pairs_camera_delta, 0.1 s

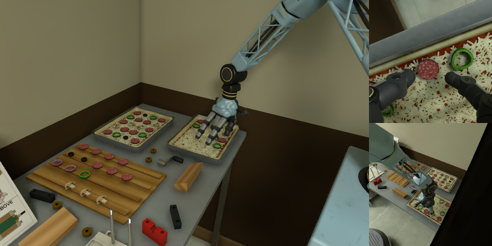R 167 48 1190, -10 89 45, -75 23 -62, 45, tips 0 -36 176, 30 121 160, 0 33 178, -30 121 160. Camera 1515, 8 -88 -46

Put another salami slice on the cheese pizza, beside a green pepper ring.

position x=-23 y=-8 z=-26 rotation rx=+0.1 ry=-1.3 rz=-0.7 grip=+3 thumb thumb_x=+0 thumb_y=-2 thumb_z=+0 index index_x=+0 index_y=+3 index_z=-2 middle middle_x=+0 middle_y=+2 middle_z=+0 ring ring_x=+0 ring_y=+4 ring_z=-3
